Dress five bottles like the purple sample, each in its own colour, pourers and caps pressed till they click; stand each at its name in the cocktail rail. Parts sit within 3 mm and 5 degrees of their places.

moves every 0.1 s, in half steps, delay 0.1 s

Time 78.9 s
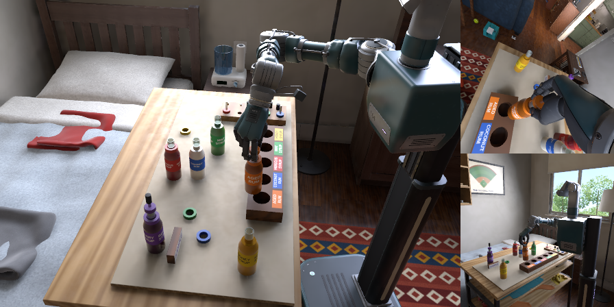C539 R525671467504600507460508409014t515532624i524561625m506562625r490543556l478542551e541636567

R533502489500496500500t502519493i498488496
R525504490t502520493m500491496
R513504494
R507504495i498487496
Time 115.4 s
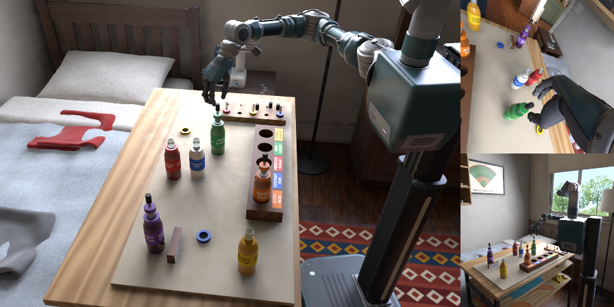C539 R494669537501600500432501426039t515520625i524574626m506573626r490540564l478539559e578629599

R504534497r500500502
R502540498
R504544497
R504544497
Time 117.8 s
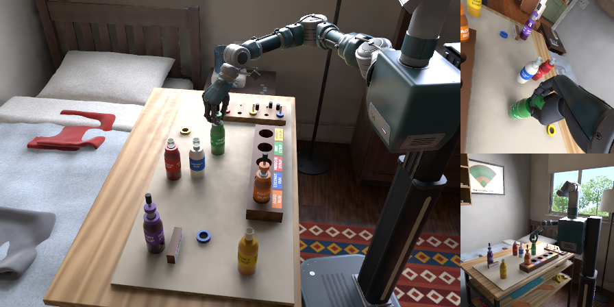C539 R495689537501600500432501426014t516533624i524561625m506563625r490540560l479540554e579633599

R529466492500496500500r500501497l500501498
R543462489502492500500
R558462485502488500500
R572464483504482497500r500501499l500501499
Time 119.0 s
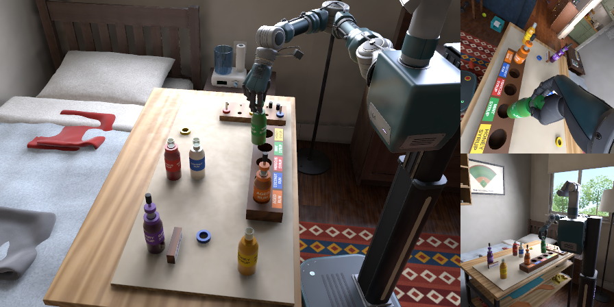C539 R532671529503600508461508408014t516533624i524561625m506563625r490542556l478542551e597622605

R523502492
R512504496
R506504497
hold
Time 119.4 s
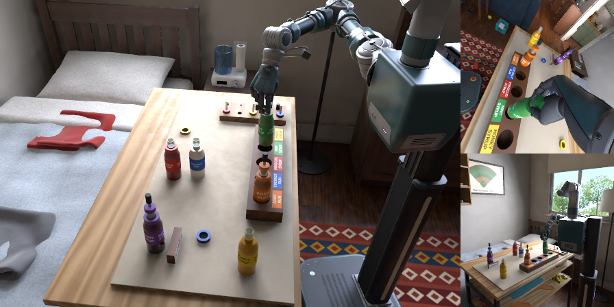C539 R536672529504600507462508408014t516533624i524561625m506563625r490542556l478542551e599621605

hold
hold
R504506497
R504512497
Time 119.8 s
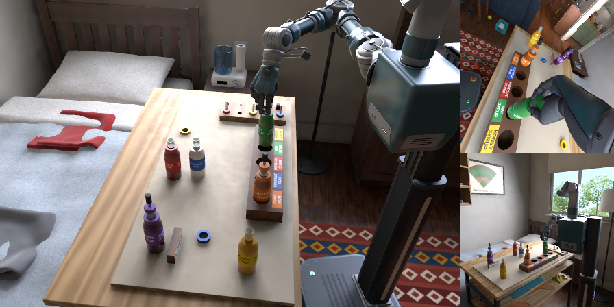C539 R536672529504600507462508408014t516533624i524561625m506563625r490542556l478542551e599621605

R504520499
R504524499
R502526498
R502524498
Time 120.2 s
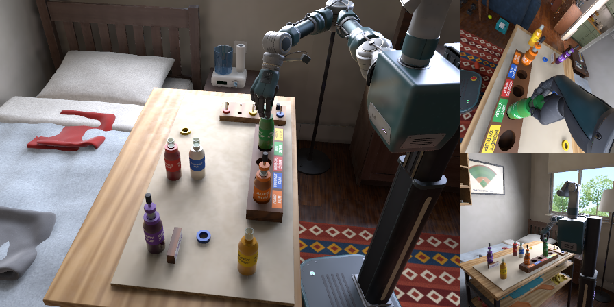C539 R537677529504600507462508408014t516533624i524561625m506563625r490542556l478542551e599621605

R502522498
R504518497t501522492i497488496r500501500
R504510497
hold
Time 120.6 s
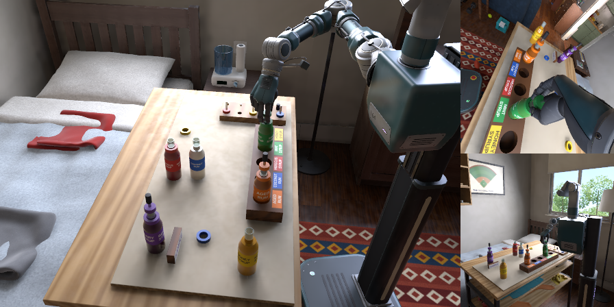C539 R537681529504600507462508408014t515533624i524561625m506563625r490543556l478542551e599622605

hold
hold
R504504501496500503500
R505510505492500503500
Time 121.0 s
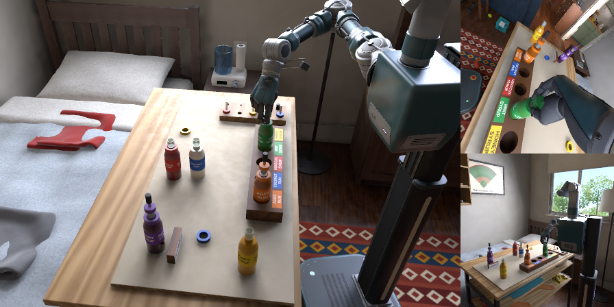C539 R537681529503600506462507408014t515533624i523561625m506563625r490543556l478542551e600621605

R507516509490500503500
R505518509491500505500e527494504
R505518505
R502514500
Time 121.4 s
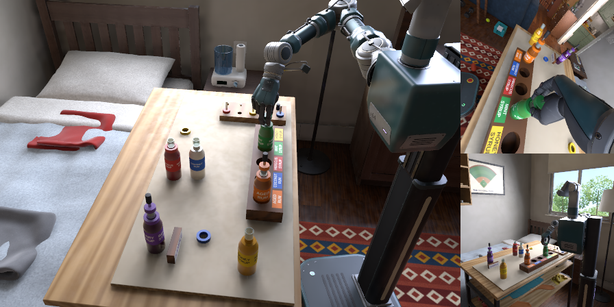C539 R537685531501600500462500408014t515533624i523561625m506563625r490543556l478542551e604620605

R504510497500500500500
R502506498t501517494i499491497m500491496
Rt500506498i499497499m500497499
Rt500499500i500501500m500501500
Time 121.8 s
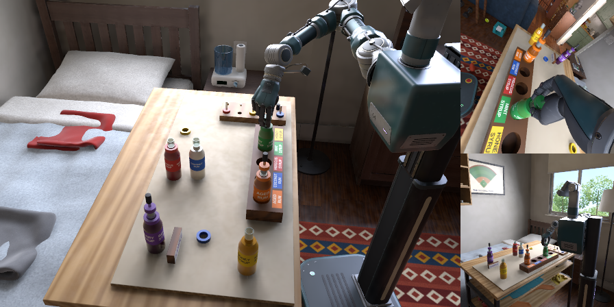C539 R538686531501600500462500408015t515532624i524561625m506563625r490543556l478542551e604620605

Rt500499500i500502500
Rt500499500i500502500m500502500
R502502498t500499500i500502500m500503500
Rt500494500i500506500m500506500r500499501l500499501
Rt500492500i500507500r500500503l500500503
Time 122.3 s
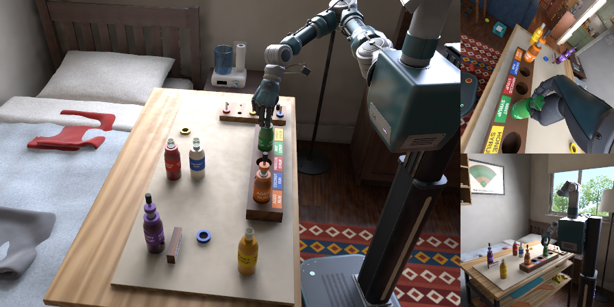C539 R538686531501600500462500408021t515529624i524564625m506566625r490543556l478542551e604620605

Rr500499504l500499504
Rt500497500r500499503
R502500498t500498500i500502500m501503500r500497504l501497504
R502488498t500497500i500504500m501504500r500498504l501498503
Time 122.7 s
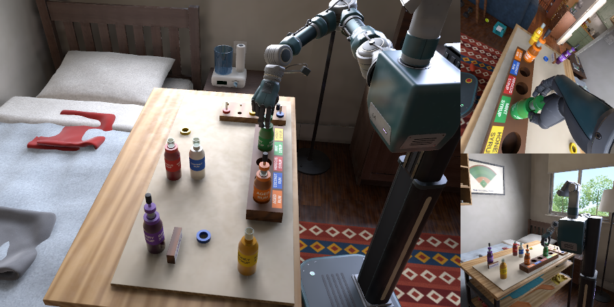C539 R538686531501600500462500408033t515522624i524571625m506570625r490542560l478540555e604620605

R502472498l501499503
R502448498m500502500r500500502
R504426497r500500502
R502410498r500500502l500500501
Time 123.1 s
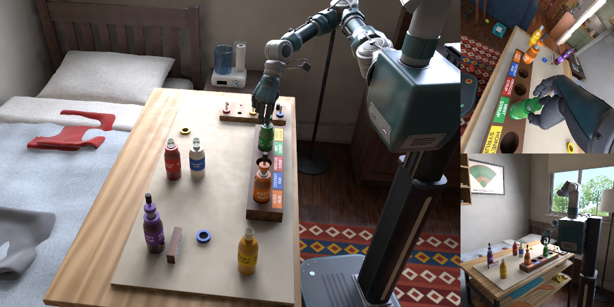C539 R537679531501600500462500408040t514520624i524574625m507574625r490540564l479539559e606619605

R501412494
R493432481
R484456464500498500500
R473484445500494500500
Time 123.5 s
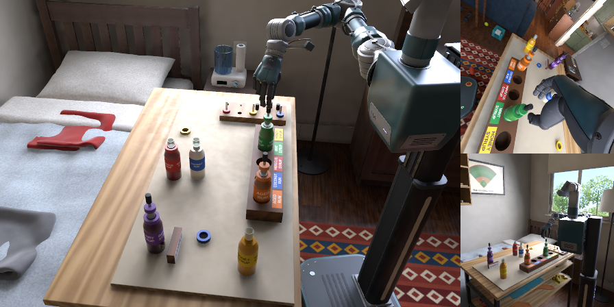C539 R536663529500600500462500408040t514519624i524575625m506574625r490540566l478539559e602620605

R465506430500488500500t501497500i500503500m500503500
R459522419500478500500t501494500i500505500m500506500
R458532413500470500500m500505500
R456542408500472500500
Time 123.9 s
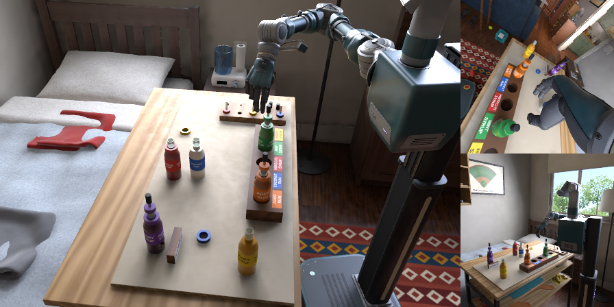C539 R529664515501600500473500404048t515516624i524578625m507578625r490540566l478539559e580629599

R455546406500476500500
R455546404500478502500e401536434
R455546404500478502500e408530429
R455546404500478502500
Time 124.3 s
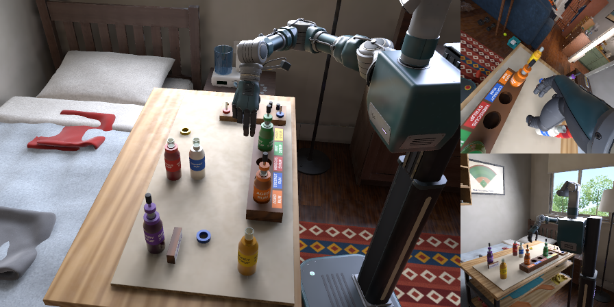C539 R519673495501600501491501400051t515514624i524579625m507580625r490540566l478539559e558637585

R455548404500478500500
R453548406498478502500
R453546406498478502500
R455546406500478502500
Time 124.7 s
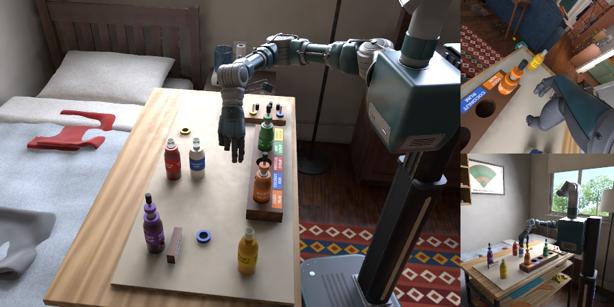C539 R509683476501600500507500400051t515514624i524579625m507580625r490540566l478539559e543644567

R455546404500478500500
R453548404498476502500e455514390
R455548406498474502500
R459546415500474502500
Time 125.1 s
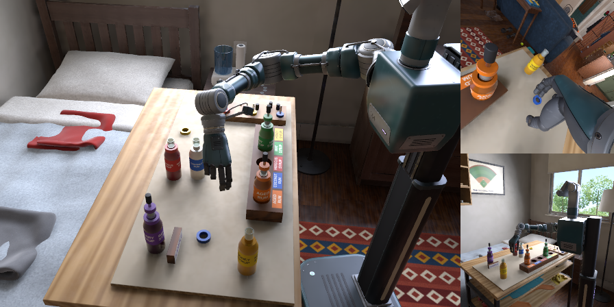C539 R499692456501600500524500403051t515514624i524579625m507580625r490540566l478539559e534649543

R464548425500474502500
R467554432500482502500
R470560438
R479558457
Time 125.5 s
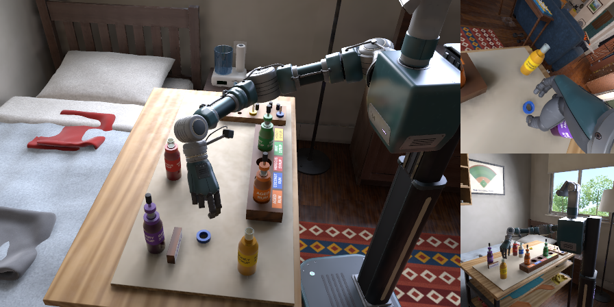C539 R491703441501600500538500408051t515514624i524579625m507580625r490540566l478539559e531652521

R488548476
R497530492
R500516498
R502506500
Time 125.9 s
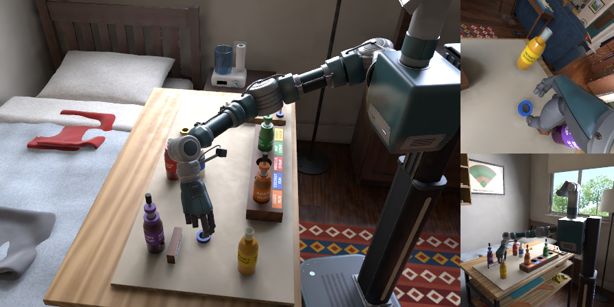C539 R489711436501600500538500407051t515514624i524579625m507580625r490540566l478539559e532654515

hold
hold
R502510498
R502520498
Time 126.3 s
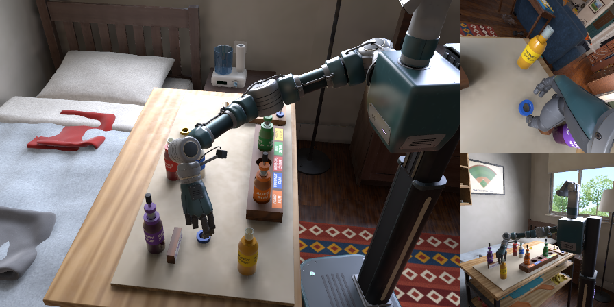C539 R489712436500600500538500407051t515514624i524579625m507580625r490540566l478539559e533654515

R502536498
R502546500
R502544500
R502530500
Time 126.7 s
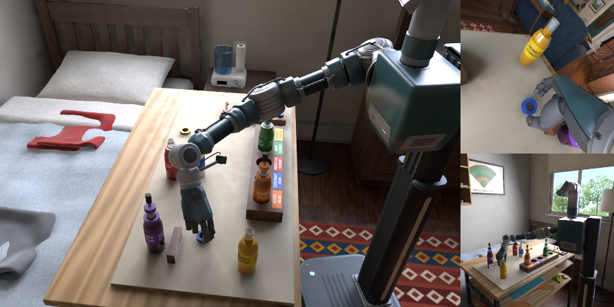C539 R488720436500600500538500407051t515514624i524579625m507580625r490540566l478539559e534658512

R502514500
R504508499t500504500i500497500m500497500
Rt500506500i500495500m500495500
R502504498
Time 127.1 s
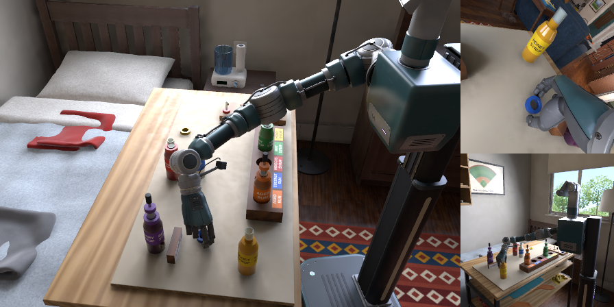C539 R488722436500600500538500407048t515515624i524578625m507578625r490540566l478539559e535658511

Rt500504500i500495500m500495500
Rt500503500i500496500m500496500
R504500499t499500500i499500500m499500500
Rt500505500i500498500m500498500r500500499l501501499
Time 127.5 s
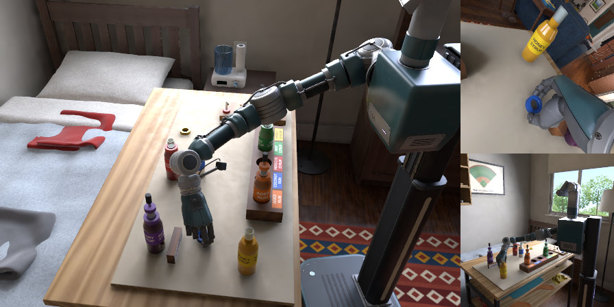C539 R488722436500600500538500407038t515519624i524573625m506573625r490540566l478539559e535658511

Rt501511498i499496499m500496498r500500497l501500497
R502500500i500495499l501501497
R502490500t500508499m500496499r500500497
R502476502t500509498i500494499m500494499r500500497l501501498e490482512
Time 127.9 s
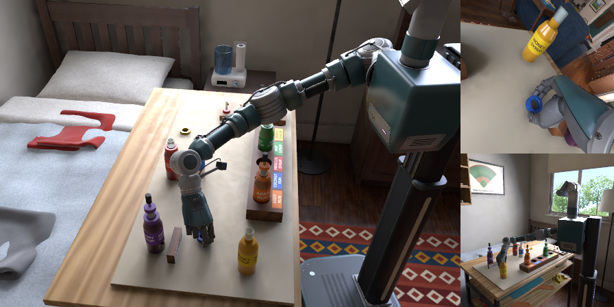C539 R489722436500600500538500407036t515522624i524572625m506573624r490540563l479539557e535658511

R500454514l500500498e484472531
R497436531500502500500t501510498r500500497l500500498
R495434545500506500500t501511498l500500498
R496444553500510500500r500501497l500501498
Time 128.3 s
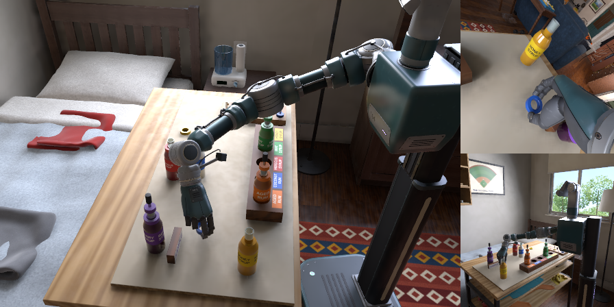C539 R488710442500600500536500407035t515521624i524571625m506572625r490540560l479540554e532653521

R496456553500520498500l500501498
R494462554500530498500t501512498r500501498l500501498
R493462560500536500500i499494499r500501498
R493458572500538500500m500494499l500501499
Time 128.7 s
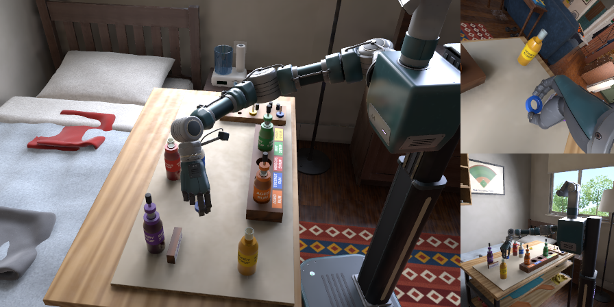C539 R486703452501600500521500402035t515522624i524572625m506572625r490541557l478541552e533651537

R491454584500538500500t501512498r500501499e518474592
R488452593500536500500t501514497i499493499m499493498r499502499e522466592
R488450597500536500500
R488450595500536500500
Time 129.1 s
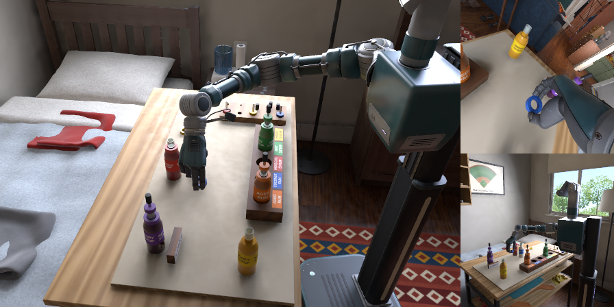C539 R484693470500600500495500400035t515522624i524571625m506572625r490542556l478542551e538646557

R489452589500536500500m500493498
R490458580502536500500
R492466568502536500500
R494472555500534500500
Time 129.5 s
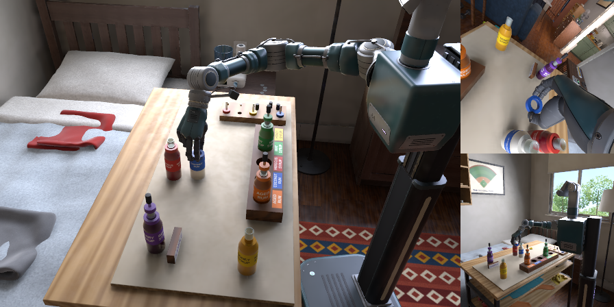C539 R481683488500600500469500405035t515522624i524571625m506572625r489543556l478542551e545641570

R494476554500526500500
R494478555500516500500e521478531
R495484549
R498492539
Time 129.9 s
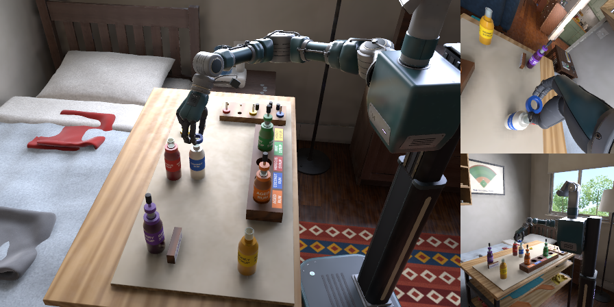C539 R479678500500600500454500411035t515522624i524571625m506572625r489543556l478542551e549638577

R499502520
R499506508502500500500
hold
hold
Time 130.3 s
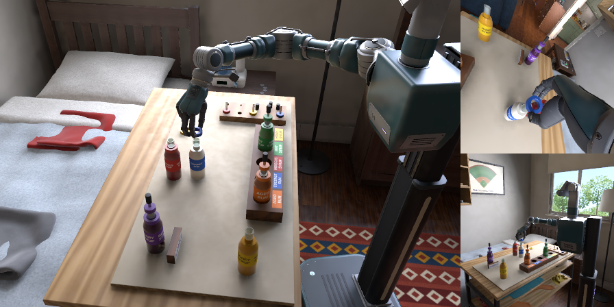C539 R479678504500600500454501411035t515522624i524571625m506572625r489543556l478542551e550638578

hold
R504510497
R502520498
R502528498
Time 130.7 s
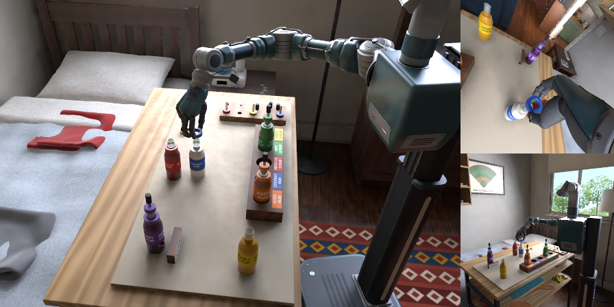C539 R479680504500600501454501411035t515522624i524571625m506572625r489543556l478542551e550638578

R502532498
R504534497
R504536497
R502538498
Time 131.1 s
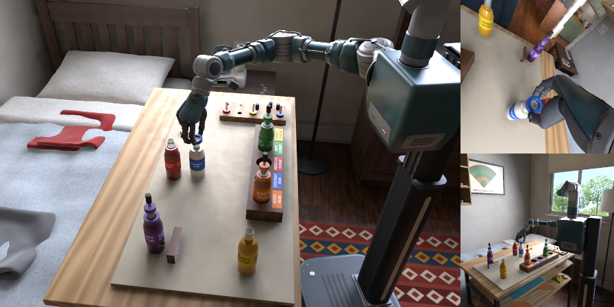C539 R479687504500600500454501411035t515522624i524571625m506572625r489543556l478542551e551641577

R502540500
R502530498
R504518497
hold
